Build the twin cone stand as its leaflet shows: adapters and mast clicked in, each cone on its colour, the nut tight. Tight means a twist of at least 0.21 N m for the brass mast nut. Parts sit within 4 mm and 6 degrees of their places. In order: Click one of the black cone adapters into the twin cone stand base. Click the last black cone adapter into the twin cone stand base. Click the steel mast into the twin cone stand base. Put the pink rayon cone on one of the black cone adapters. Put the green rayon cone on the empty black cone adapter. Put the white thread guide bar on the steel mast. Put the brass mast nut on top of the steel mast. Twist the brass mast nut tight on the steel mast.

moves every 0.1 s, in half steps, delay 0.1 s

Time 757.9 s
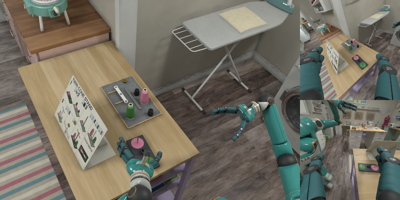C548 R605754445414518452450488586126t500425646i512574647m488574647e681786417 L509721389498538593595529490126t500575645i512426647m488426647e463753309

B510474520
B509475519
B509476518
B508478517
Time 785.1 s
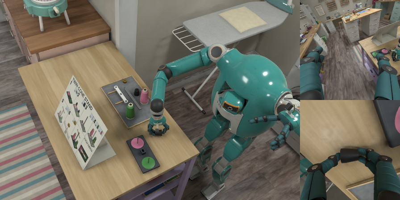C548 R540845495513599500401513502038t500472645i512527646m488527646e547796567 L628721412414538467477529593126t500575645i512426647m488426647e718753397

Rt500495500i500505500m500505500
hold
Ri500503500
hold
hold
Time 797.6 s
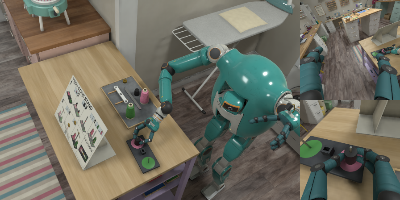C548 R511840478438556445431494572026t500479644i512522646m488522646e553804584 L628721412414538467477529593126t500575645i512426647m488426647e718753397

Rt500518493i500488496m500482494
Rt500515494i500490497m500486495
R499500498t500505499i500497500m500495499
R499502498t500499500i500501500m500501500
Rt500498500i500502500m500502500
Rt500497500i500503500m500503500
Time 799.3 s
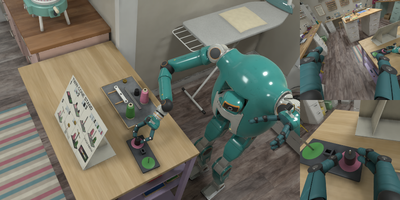C548 R512835479438557445431494572037t500472645i512527647m488526647e552802584 L628721412414538467477529593126t500575645i512426647m488426647e718753397

R519424544509504495500t500498500i500501500m500502500e479452527
R524418556511504496500t500499500i500501500e480446533
R525418562513506495500t500499500e480442533
R527420565514506492500t500499500i500501500e482438532
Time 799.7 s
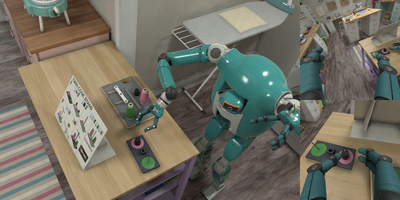C548 R517816491439563452433491574040t500471645i512528647m488528647e546789592 L628721412414538467477529593126t500575645i512426647m488426647e718753397

R526418564514504492500i500501500m500501500e483434531
R526416564514502492500t500499500i500501500e488430530
R526418564514502492500t500499500i500502500m500501500e491428531
R527416565513502490500i500501500m500501500
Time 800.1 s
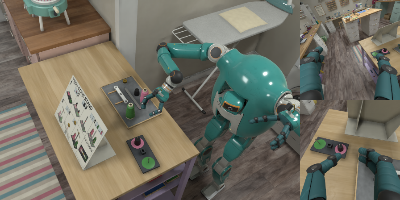C548 R522801503441569459434488574042t500470645i512529647m488529647e544778597 L628721412414538467477529593126t500575645i512426647m488426647e718753397

R524420565513502490500t500499500i500501500m500501500
R515432565513500490500t500499500i500501500m500501500
R505454567513498490500t500498500m500502500
R487486573513498490500i500501500m500501500
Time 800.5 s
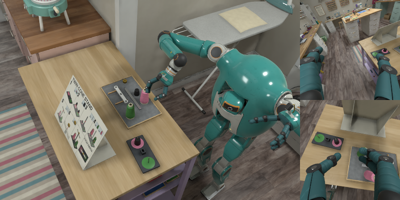C548 R527786517446577466433485573044t500469645i512530647m488530647e545763606 L628721412414538467477529593126t500575645i512426647m488426647e718753397

R472514575513496490500i500501500m500501500
R459538576510494489500i500501500m500501500
R452548575509494492500t500499500i500502500
R455548569508494493500m500501500e555434549
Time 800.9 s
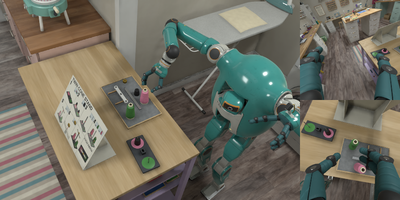C548 R521790533453583471430484569046t500468645i512531647m488531647e555752622 L628721412414538467477529593126t500575645i512426647m488426647e718753397

R460542561508494493500i500501500e548426530
R463540559507494496500t500499500i500501500m500501500e536464521
R462548557506492494500m500501500e520534523
R456542563507490496500t500499500i500501500m500502500e518562526
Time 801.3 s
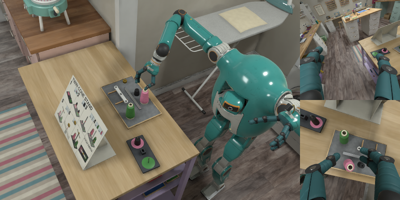C548 R512800546458587473425484564048t500467645i512532647m488532647e565741630 L628722412414538467477528593126t500575645i512426647m488426647e718754397

R455552573506490494500
R454556576506488494500t500499500i500501500
R454558576507488496500t500499500i500501500
R457556572505488497500t500498500i500502500m500501500
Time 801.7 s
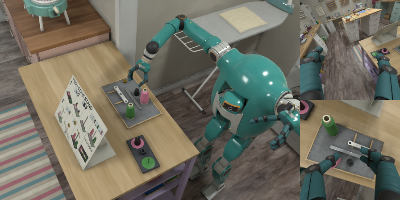C548 R503811562464589473419485557050t500466645i512533647m488533647e569753635 L628721412414538467477529593126t500575645i512426647m488426647e718753397

R476560558505486497500
R500562539505486497500m500501500
R524558516504486500500m500501500
R540552502503488501500
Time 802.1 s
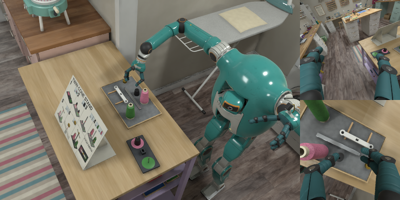C548 R499823573469591473414485548052t500465645i512534647m488534647e572760638 L628721412414538467477529593126t500575645i512426647m488426647e718753397

R540540493502492499500
R528526493502496499500
R514512496
R506504499
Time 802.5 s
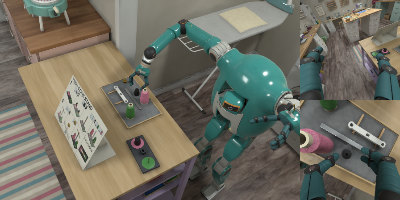C548 R507831572471592472411485543053t500464645i512534647m488534647e575764640 L628721412414538467477529593126t500575645i512426647m488426647e719753397

hold
R500500500500498500500
hold
hold
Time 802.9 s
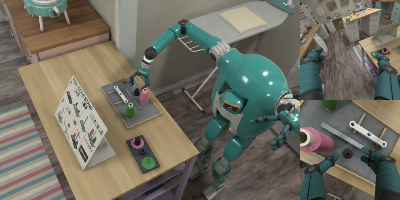C548 R507831572471592472411485543053t500464645i512534647m488534647e575764640 L628721412414538467477529593126t500575645i512426647m488426647e719753397

R499504498
R501512497
R502522499t500505499i500496499m500496499
R502530499t500503500i500497500m500497500
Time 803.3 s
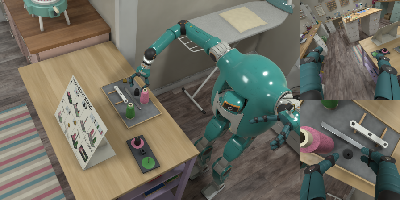C548 R507834571471592472411485543051t500465645i512534646m488534646e575765639 L628721412414538467477529593126t500575645i512426647m488426647e719753397

R503534498t500504500i500496500m500496500
R503534498t500510499i500492499m500492499
R502526499t500503500i500498500m500498500
R500514500t500498500m500501500
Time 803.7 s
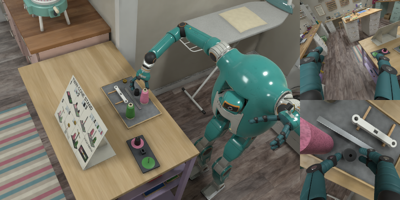C548 R508840571471592472411485543038t500473644i512528646m488528646e575769639 L628721412414538467477529593126t500575645i512426647m488426647e719753397

R500506500t500496501
hold
Ri500501500
Rt500504500i500496500m500496500
Rt500512500i500489500m500489500
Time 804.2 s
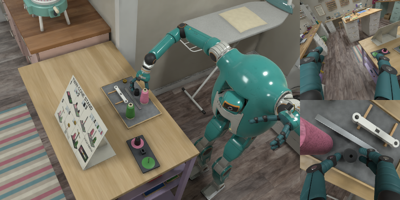C548 R507841571471592472411485543043t500469645i512529646m488530646e575770639 L628721412414538467477529593126t500575645i512426647m488426647e719753397

Rt500512500i500489500m500489500
Rt500502500i500499500m500499500
Rt500507497i500494498m500495498
Rt500516493i500488496m500488496
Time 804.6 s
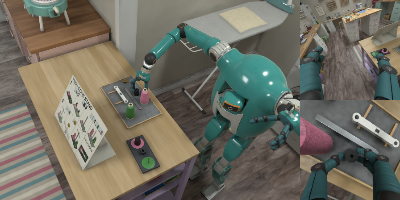C548 R508841571471592472411485543029t500477646i512523647m488523647e575770639 L628721412414538467477529593126t500575645i512426647m488426647e719753397

Rt500520492i500484495m500484495
hold
Rt500519492i500485495m500484495
hold
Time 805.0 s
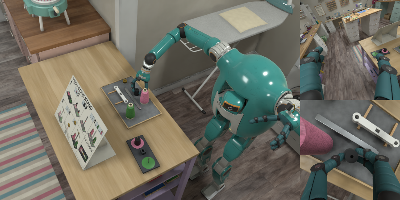C548 R508841571471592472411485543024t500479645i512520646m488522646e575770639 L628721412414538467477529593126t500575645i512426647m488426647e719753397

hold
R500492500
R498482501e496480500
R491462501500496500500
R479442501500492500500
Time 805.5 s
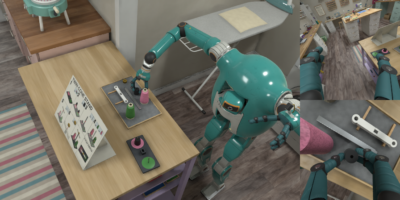C548 R507839571471592472411485542024t500479644i512520646m488521646e575768639 L628721412414538467477529593126t500575645i512426647m488426647e718753397

R466424502500488500500
R461414500500484500500
R463416489500480500500
R472428477500478500500
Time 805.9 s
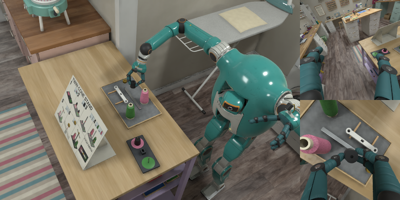C548 R500822571474592469407485533024t500479644i512520646m488521646e572761638 L628721412414538467477529593126t500575645i512426647m488426647e718753397

R494448455500480500500
R515468435500480500500
R533484418500478500500
R543492407500478500500
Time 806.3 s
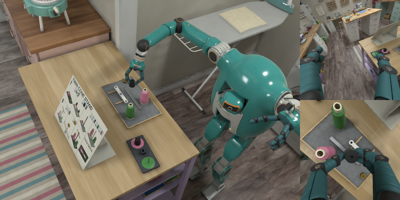C548 R501812560479592466403485518024t500479644i512520646m488521646e566757633 L628721412414538467477529593126t500575645i512426647m488426647e718753397

R547498402500480500500
R547498402500480500500
R547498402500478500500
R547496402500478500500
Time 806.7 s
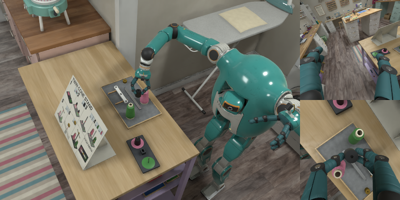C548 R511811539485592463401485503024t500479644i512520646m488521646e559763625 L628721412414538467477529593126t500575645i512426647m488426647e718753397

R547496402499478498500
R547496402499478498500
R545498403498480501500
R541500404498480501500
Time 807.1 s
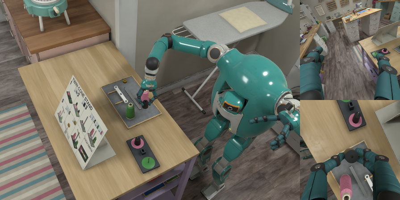C548 R521811518492592461402485487024t500479644i512520646m488521646e549771612 L628721412414538467477529593126t500575645i512426647m488426647e718753397

R531504403500478500500
R520508400500478500500
R504514397500480500500
R493520397500480500500
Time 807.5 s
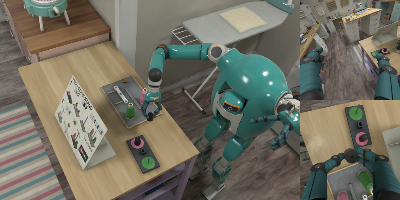C548 R526812496498592460405485472024t500479644i512520646m488521646e543778592 L628721412414538467477529593126t500575645i512426647m488426647e718753397

R488522398498478501500
R487522396498478501500
R485522397498480501500
R485522397499480503500
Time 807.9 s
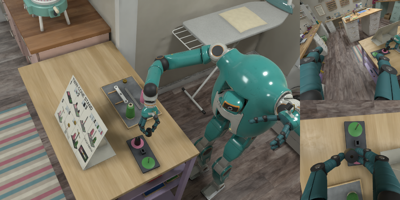C548 R524817474505592460411486457024t500479644i512520646m488521646e540781570 L628721412414538467477529593126t500575645i512426647m488426647e718753397

R487520408499482503500
R488516421499486503500
R491512445498490501500
R494508466498494501500
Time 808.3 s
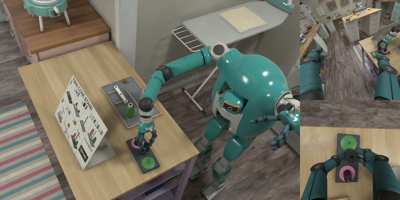C548 R521821455509592461417485446024t500479644i512520646m488521646e542779548 L628721412414538467477529593126t500575645i512426647m488426647e718753397

R496504486
hold
hold
hold
R504502495
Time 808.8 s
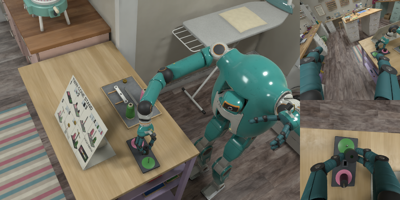C548 R521822452510592461418485444024t500479644i512520646m488521646e544779543 L628721412414538467477529593126t500575645i512426647m488426647e718753397

R510502489503500501500
R517504481504500500500
R521506476
R518512480503500498500
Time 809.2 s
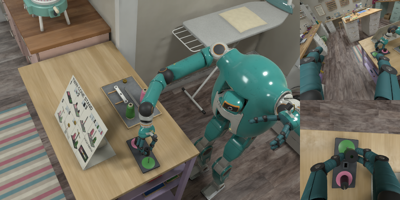C548 R523822450510592462418486444024t500479644i512520646m488521646e544778541 L628721412414538467477529593126t500575645i512426647m488426647e718753397

R512512486
R506512494
R502514499
R500518500
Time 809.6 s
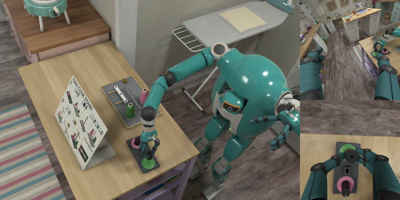C548 R526825447510593464418487444024t500479644i512520646m488521646e546779537 L628721412414538467477529593126t500575645i512426647m488426647e718753397

R500520500
R500524500
R500528500
R500530500
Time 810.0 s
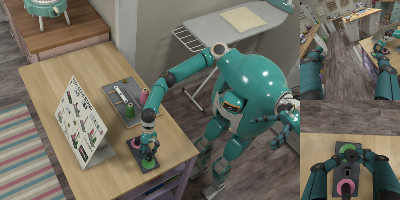C548 R526829447510593464418487444024t500479644i512520646m488521646e547781537 L628721412414538467477529593126t500575645i512426647m488426647e718753397

R500530500
R500530500
R500532500
R500536500
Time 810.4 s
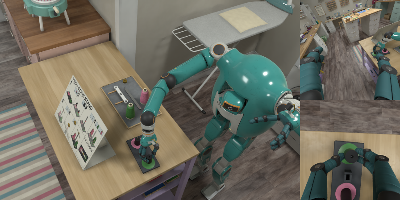C548 R526835447510592463418487444024t500479644i512520646m488522646e548783537 L628721412414538467477529593126t500575645i512426647m488426647e718753397

R498538501e502508499
R498536501
R498526501t500518493i500484494m500483494
hold
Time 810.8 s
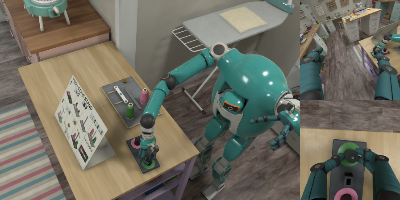C548 R526840447510592463418487444024t500479644i512520646m488521646e549785537 L628721412414538467477529593126t500575645i512426647m488426647e718753397

R500518500503500501500
hold
hold
R500506500500500500500t500520493i500486496m500485496
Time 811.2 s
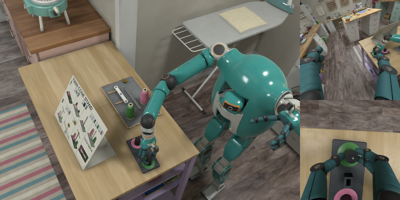C548 R526840447510592463418487444024t500479644i512520645m488521645e549785536 L629721412414538467477529593126t500575645i512426647m488426647e718753397

R500496500
R500496500
hold
hold
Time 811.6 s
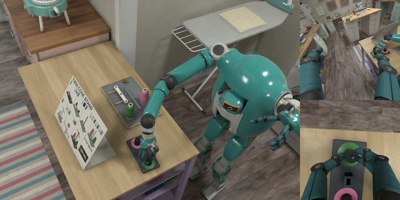C548 R526840447510593464418487444024t500479645i512520646m488522646e548785537 L628721412414538467477529593126t500575645i512426647m488426647e718753397

hold
Ri500484495
hold
Rt500515494i500488496m500488496
R500500500t500505498i500496499m500496499
R500502500t500499500i500501500m500501500
R500504500t500498500i500502500m500502500
Rt500498500i500504500m500504500
Rt500497500i500504500m500504500
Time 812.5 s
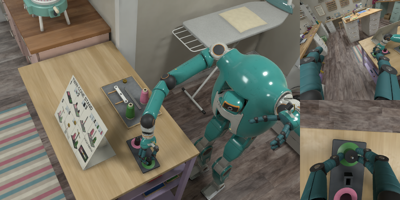C548 R526840447510592463418486444028t500477645i512521647m488523646e548785537 L628721412414538467477529593126t500575645i512426647m488426647e718753397

Rm500502500
Ri500502500
Rt500499500
R500498500t500499500i500501500
R500492500m500501500
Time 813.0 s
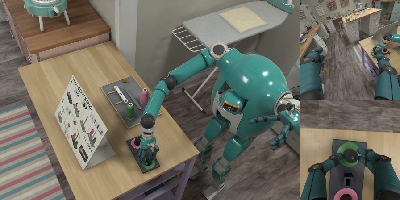C548 R526840447510592463418486444035t500474645i512525647m488526646e548785537 L628721412414538467477529593126t500575645i512426647m488426647e718753397

R500480500i500501500
R497466507500494500500
R492456514499488503500
R485454525498480504500
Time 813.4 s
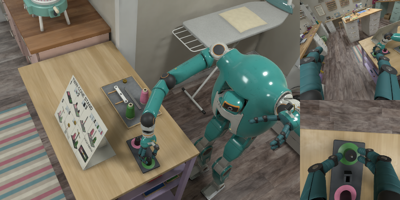C548 R525836447510592463419486443036t500473645i512526647m488527647e547783537 L628721412414538467477529593126t500575645i512426647m488426647e718753397

R480454533499472505500
R477456539499466505500
R473460541500462507500
R473462544500462507500
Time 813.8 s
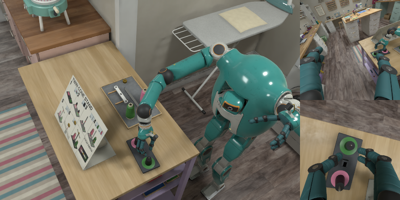C548 R522826454514592464432482428036t500473645i512526647m488527647e544779542 L628721412414538467477529593126t500575645i512426647m488426647e718753397

R474460543500462507500
R474460543500462507500
R473462544500462507500
R474470546500462507500
